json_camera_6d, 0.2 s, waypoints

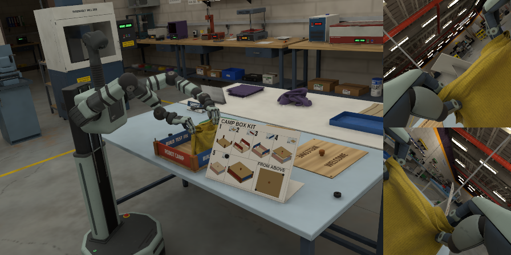R 11 17 1781, 62 78 10, 63 -41 -66, 1, tips 9 27 104, 18 39 105, 4 42 107, -11 40 103. L 122 -23 1866, 16 96 -25, -31 29 91, 0, tips 17 -30 104, 18 -43 106, 4 -34 102, -10 -38 102. Base. Camera 1613, -10 -93 -34
{"right": {"position": [0.011, 0.017, 1.781], "rotation": [0.469, -0.475, 0.745, 0.627, -0.414, -0.659], "gripper": 0.001, "thumb": [0.009, 0.027, 0.104], "index": [0.018, 0.039, 0.105], "middle": [0.004, 0.042, 0.107], "ring": [-0.011, 0.040, 0.103]}, "left": {"position": [0.122, -0.023, 1.866], "rotation": [-0.938, 0.073, -0.340, -0.307, 0.286, 0.908], "gripper": 0.000, "thumb": [0.017, -0.030, 0.104], "index": [0.018, -0.043, 0.106], "middle": [0.004, -0.034, 0.102], "ring": [-0.010, -0.038, 0.102]}, "base": [0.000, 0.000, 0.000]}

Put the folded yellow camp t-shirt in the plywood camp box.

{"right": {"position": [0.003, 0.022, 1.794], "rotation": [0.464, -0.475, 0.747, 0.643, -0.400, -0.653], "gripper": 0.000, "thumb": [0.017, 0.059, 0.088], "index": [0.015, 0.020, 0.093], "middle": [0.004, 0.029, 0.099], "ring": [-0.011, 0.039, 0.102]}, "left": {"position": [0.115, -0.018, 1.879], "rotation": [-0.937, 0.073, -0.343, -0.313, 0.268, 0.911], "gripper": 0.000, "thumb": [0.018, -0.061, 0.087], "index": [0.015, -0.020, 0.094], "middle": [0.005, -0.029, 0.100], "ring": [-0.010, -0.038, 0.102]}, "base": [0.000, 0.000, 0.000]}
